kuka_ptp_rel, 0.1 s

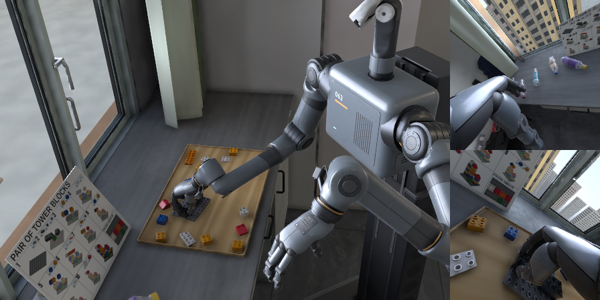R joints 1 19 -13 88 -17 -66 71, 541 -372 36, 6 -1 -100, 66 -75 5, 25, tips 16 26 123, 25 68 125, 6 68 124, -14 43 56. L joints 17 62 7 131 58 -97 36, 509 327 424, 0 0 -100, -100 0 0, 96, tips 17 13 122, 29 -106 123, 6 -107 125, -18 -107 121. Torso joints 736. Base. Camera 899 954 1240, -31 -76 -58, -91 42 -7

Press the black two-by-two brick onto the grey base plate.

R: PTP_REL {A1 -0.05, A2 0.02, A3 0.07, A4 0.39, A5 0.07, A6 -0.30, A7 -0.17}
R: GRIP(10.3)
R: SET_thumb({thumb_x -1.6, thumb_y -12.0, thumb_z 5.5})
R: SET_index({index_x 0.5, index_y 6.3, index_z 2.1})
R: SET_middle({middle_x 0.0, middle_y 5.5, middle_z 2.4})
L: PTP_REL {A1 -0.04, A2 -0.01, A3 0.05, A4 0.02, A5 0.01, A6 -0.01, A7 -0.01}
